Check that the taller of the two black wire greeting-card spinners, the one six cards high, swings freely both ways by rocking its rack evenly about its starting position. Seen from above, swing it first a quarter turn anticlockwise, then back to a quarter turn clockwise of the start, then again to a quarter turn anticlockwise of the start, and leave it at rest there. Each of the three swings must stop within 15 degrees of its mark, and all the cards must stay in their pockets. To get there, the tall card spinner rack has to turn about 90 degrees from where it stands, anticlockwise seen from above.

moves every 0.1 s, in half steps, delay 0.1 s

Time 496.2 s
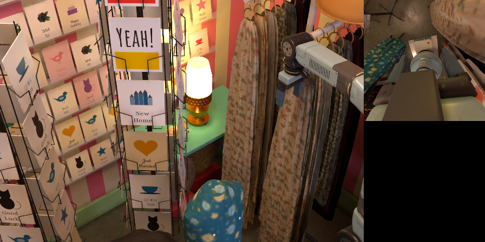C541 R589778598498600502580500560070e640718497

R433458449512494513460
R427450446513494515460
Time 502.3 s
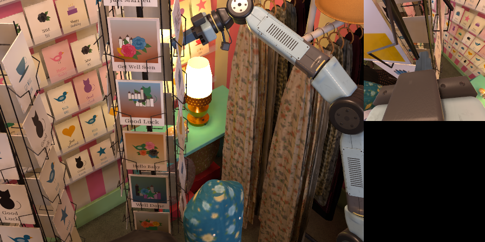C541 R488701575411542483481500598000e618725522

hold
hold
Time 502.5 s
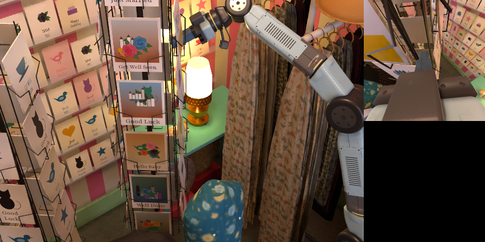C541 R487701575411542482480500598000e617725523

hold
hold
hold
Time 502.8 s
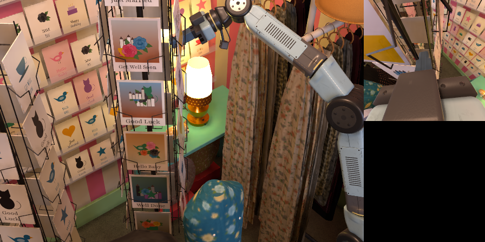C541 R488701575411542482480500598000e617725523

R506498493500502500500
R512498484500506500500
R521494470500512500500
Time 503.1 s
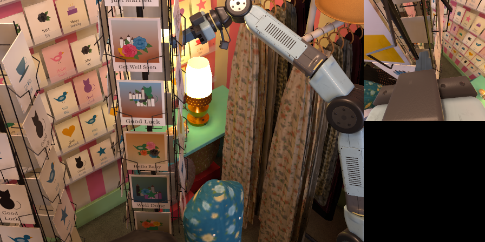C541 R488702575411542483482500598000e619724521

R526494454500516500500
R528494432502522500500
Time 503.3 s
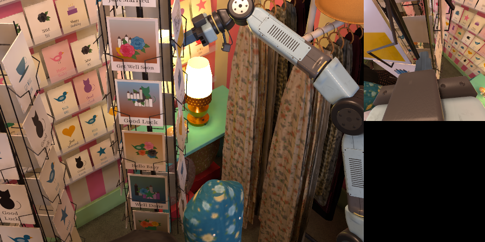C541 R490702571410542488487500599000e624722514

R525496417502528500500
R515494407500532500500
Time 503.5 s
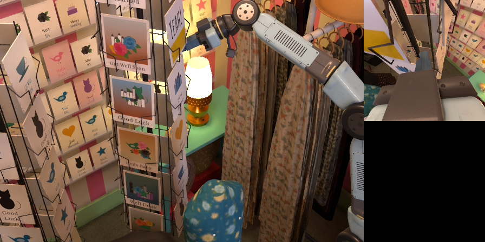C541 R493702564409542496496500600000e630719503

R501496408500532500500
R482498412500530500500
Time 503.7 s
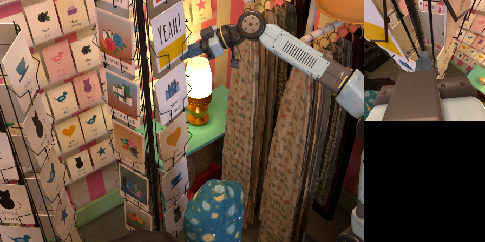C541 R494701554410542507508500600000e635718494

R472498419500530500500
R467496434500526500500
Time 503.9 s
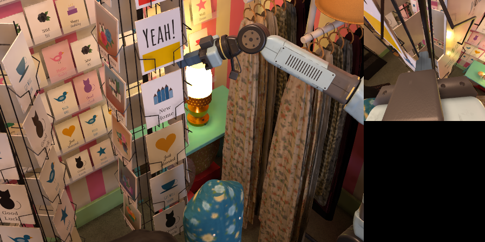C541 R491702546411542517519500598000e637718491

R470494449500520500500
R478496469500512500500
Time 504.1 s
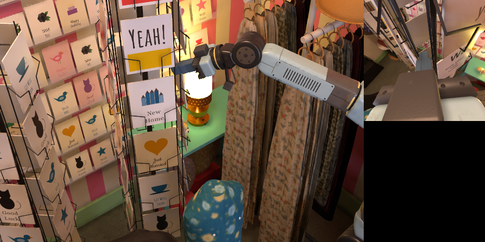C541 R488701539413542525528500596000e636718491

R486498481500508500500
R502498490
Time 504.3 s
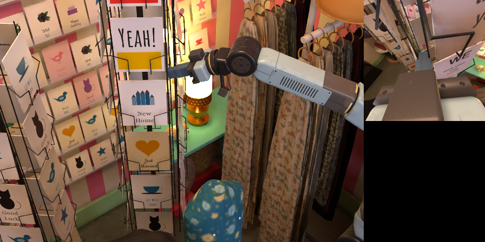C541 R486701536414542529532500595000e635718491

R518498492
R535496487
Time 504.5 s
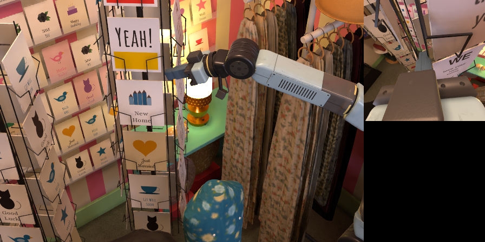C541 R486701535414542530533500594000e637718490

R546496483
R555498489500496500500
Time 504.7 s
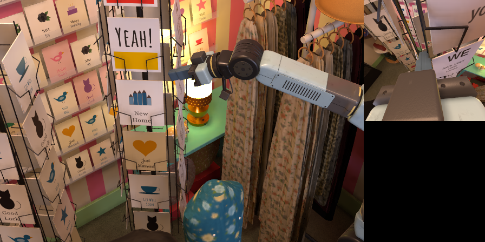C541 R490701534414542530533500594000e641718486

R557498502500492500500
R558498526500484500500
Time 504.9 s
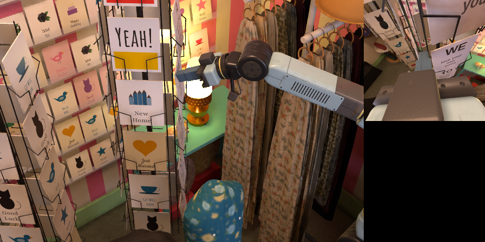C541 R496701533414542528531500595000e645718482

R556498546500476498500
R544498564500474498500
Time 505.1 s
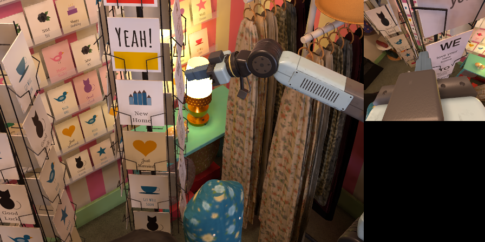C541 R503701537412542522524500597000e648718481

R526496571500472500500
R513498576498472500500
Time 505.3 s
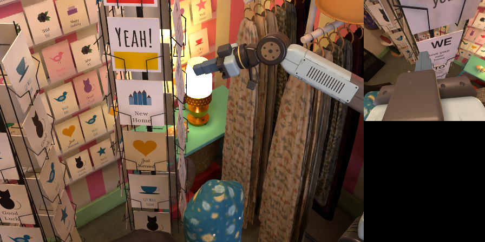C541 R507701544410542514515499599000e647718484

R504498578500472500500
R500498578500472500500
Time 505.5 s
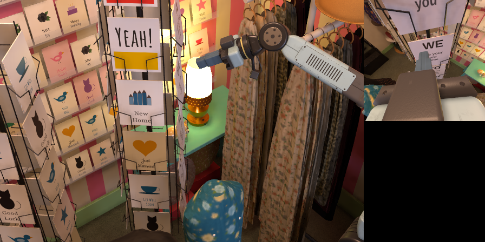C541 R507701552410543504504500600000e642717490

R496498579500472500500
R492498578500472500500
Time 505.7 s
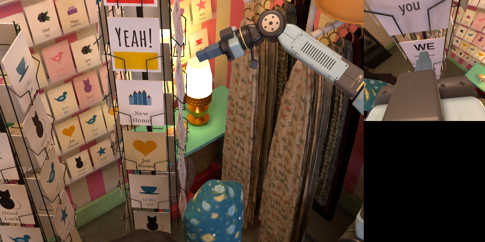C541 R507701561410543494494500600000e635718498

R488498575500472500500
R481498563500476502500
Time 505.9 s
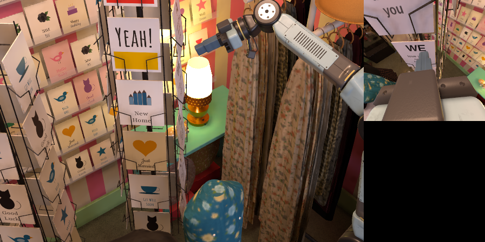C541 R506701569411543485483500599000e628720507

R473498550500480502500
R472498529500486500500
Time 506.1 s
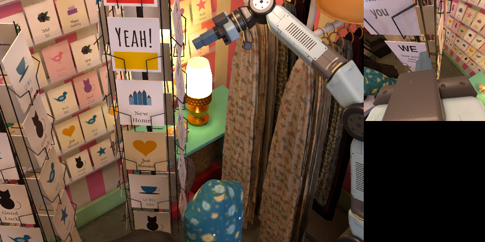C541 R504701576412542477475500597000e621722515

R472498515500492500500
R485496503
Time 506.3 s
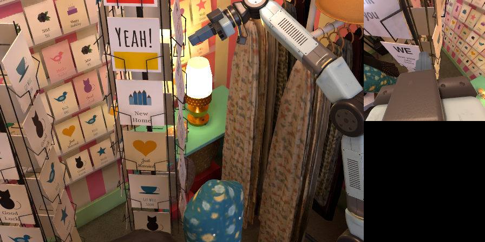C541 R501702579414543473471500596000e617724520

hold
R500496498
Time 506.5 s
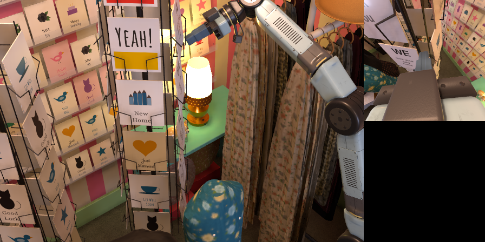C541 R499702579414543473470500595000e617725520

hold
R500496498500498500500
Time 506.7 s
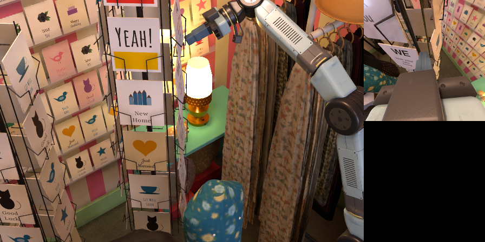C541 R499701579414542473470500595000e617725520

hold
R495498497500500500500
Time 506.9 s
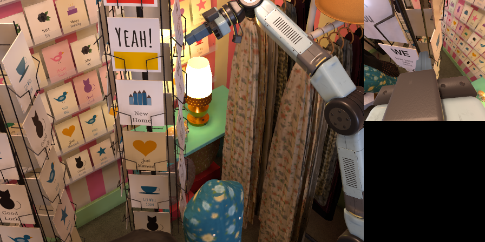C541 R499701579414542472469500595000e616725521

R486498491500502500500
R474498488
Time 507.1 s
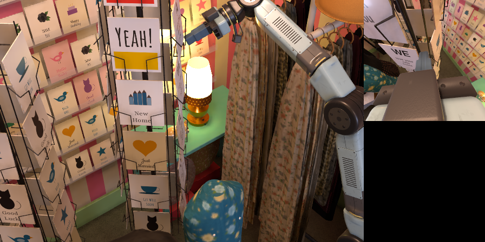C541 R498701578414542472469500595000e616725521

R468496487
R468498489
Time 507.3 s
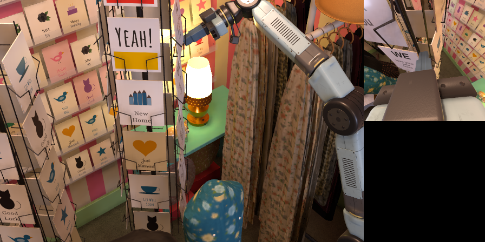C541 R495701577414542473470500595000e614726521

R471496490
R476496489
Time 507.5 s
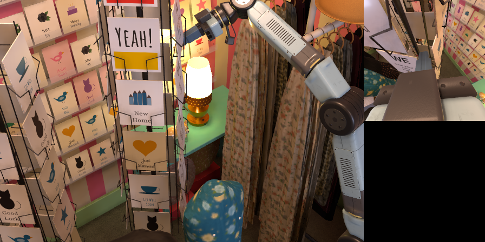C541 R492701576414543473470500595000e612726522

R479498492
R488498491500502500500
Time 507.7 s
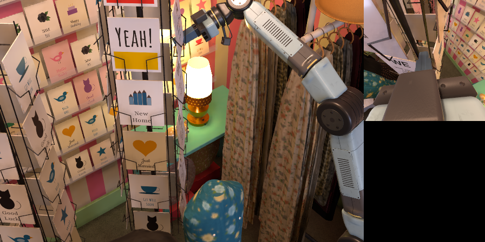C541 R489701575414543473470500595000e610727523

R500498490500506500500
R513494478500510500500
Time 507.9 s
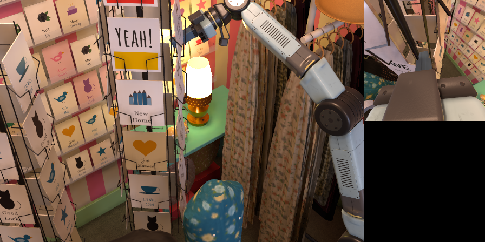C541 R488702575413543474471500596000e611726521

R522494464500516500500
R526496444500522500500
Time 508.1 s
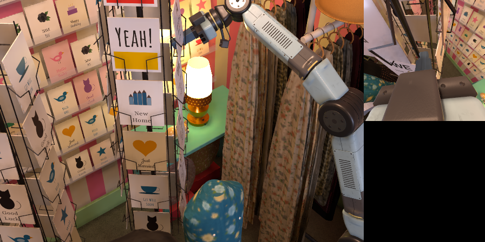C541 R489701572412543478475500597000e616724516

R528496426500530500500
R522494415500534500500
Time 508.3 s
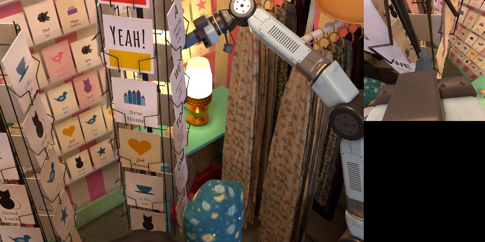C541 R492702566411542486485500599000e624720506

R511494410500536500500
R494498413500536500500
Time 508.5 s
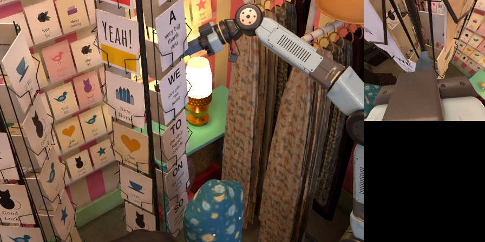C541 R493701557409542498498500600000e632718497

R479498414500536498500
R473496425500532498500
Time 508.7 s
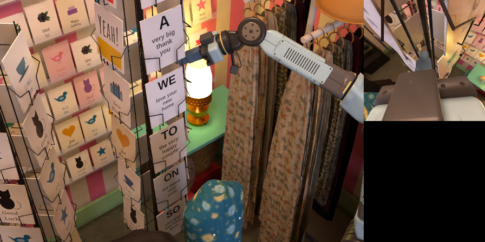C541 R492702548410542510511500599000e636718493

R470496441500526500500
R476496460500518502500
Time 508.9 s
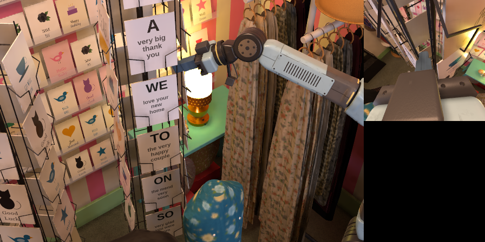C541 R489701541412543521523500597000e637718492

R479496475500512502500
R490496490500508500500
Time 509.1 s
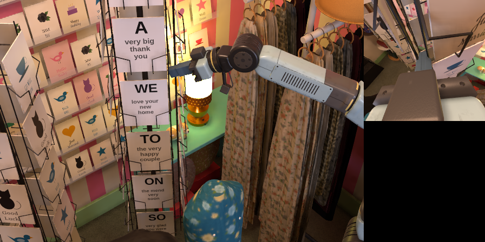C541 R486701537413542526528500596000e636718492

hold
R500498498
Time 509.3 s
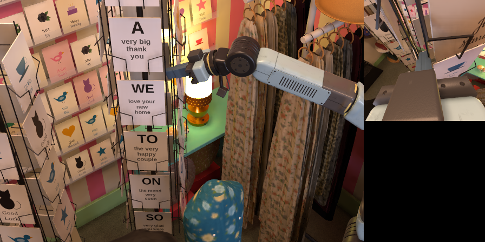C541 R485701536414542528531500595000e635718492

hold
hold
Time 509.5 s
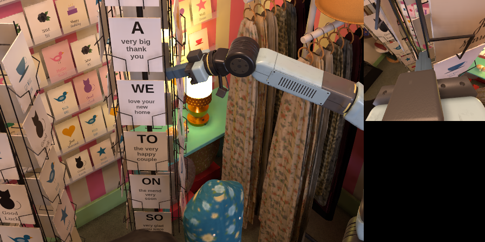C541 R485701536414542528531500595000e635718492

hold
R504498503500498500500
R509498508500496500500
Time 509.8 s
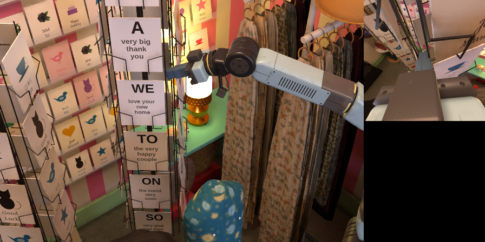C541 R485701536414542527530500595000e635718492

R517498518500492500500
R526498530500486500500
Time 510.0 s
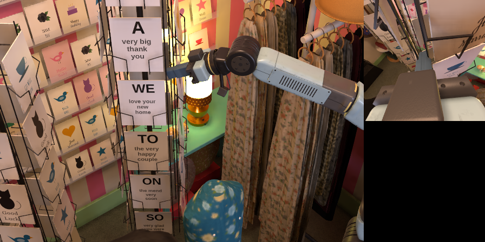C541 R487701538413542525527500596000e636718492

R534498550500480500500
R535496569500474500500
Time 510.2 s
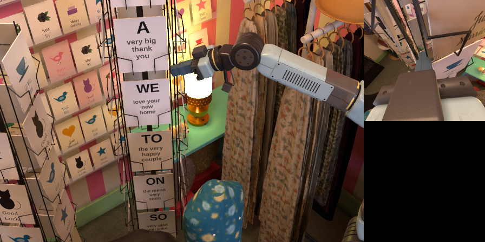C541 R490702542411542518520500598000e637718492

R528496583500470500500
R516496589500468500500
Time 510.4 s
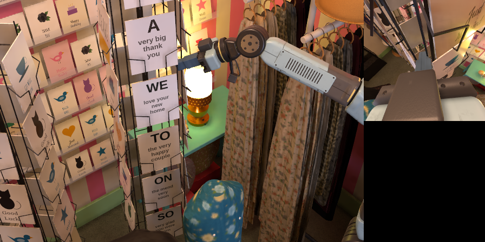C541 R493701551410543509509500600000e635718495

R500498588500468500500
R486498587500470500500
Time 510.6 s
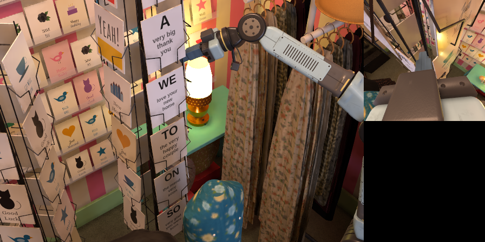C541 R494701561410543498497500600000e629719501

R476498577500472500500
R473498562500478502500
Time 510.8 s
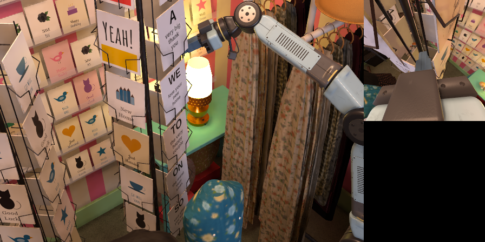C541 R491701569410543488487500599000e620722510

R475498542500484502500
R483496521500490500500
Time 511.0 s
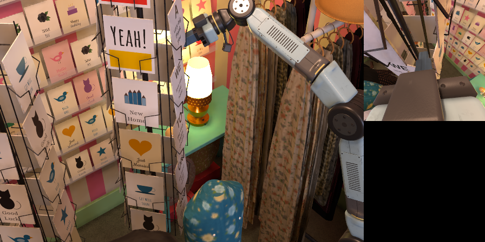C541 R488701574411542482480500598000e614724517

R495498513500494500500
R511496504
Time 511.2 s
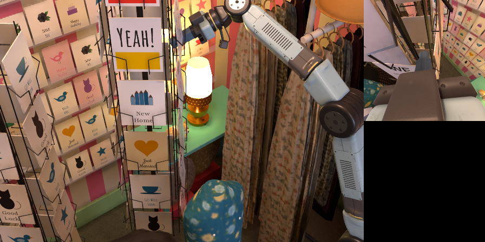C541 R487701576412543480478500598000e612726519

R529496506
R544496505
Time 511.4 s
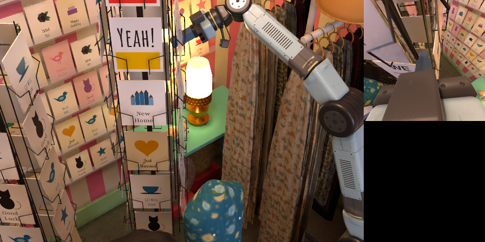C541 R490701576412542480478500597000e614725519

R552498505500502500500
R556498497500506500500
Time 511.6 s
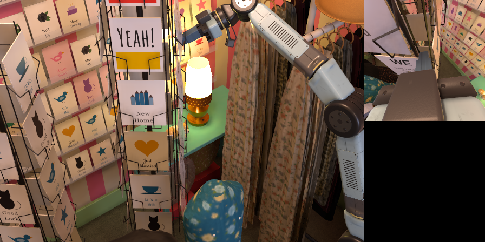C541 R495701577411542480478500598000e617723517

R558496477500512500500
R557496453500520500500
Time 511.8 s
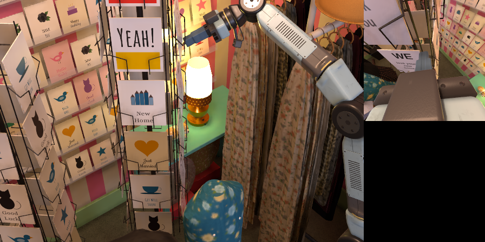C541 R501701576411542484482500598000e624721511

R544496434500526498500
R528496426500528498500
